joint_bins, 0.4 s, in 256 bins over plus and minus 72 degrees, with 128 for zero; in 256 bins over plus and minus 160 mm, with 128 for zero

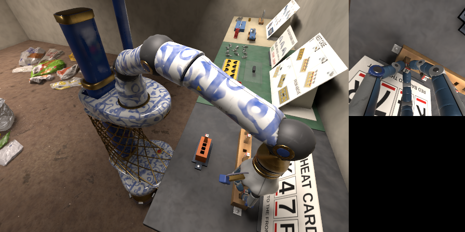R joints 29 56 23 54 -19 73 -108, 642 -199 75, 1 0 -100, -14 99 0, 13, tips 0 -13 147, 13 7 147, -13 8 147. Torso joints 524. Base. Camera 548 -446 558, -35 61 -71, 87 49 -1

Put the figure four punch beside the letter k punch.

128 127 128 127 128 129 128 0 128 132 125 122 124 123 134 124 123 128 128 128 128
